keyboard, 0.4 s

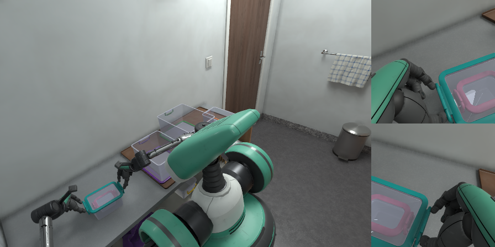R -364 771 690, -32 91 -26, -64 0 77, 26, tips 14 18 124, 15 75 126, 6 43 74, -10 40 67, -21 39 60. L -513 772 566, 32 91 28, 65 0 -76, 26, tips 14 -18 124, 15 -75 126, 6 -43 75, -10 -40 66, -22 -39 60. Base. Camera 866, -3 54 84, 100 6 0

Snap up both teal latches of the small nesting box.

R> a7 r1 s6 L> d7 w7 x1 index -1 0 -1
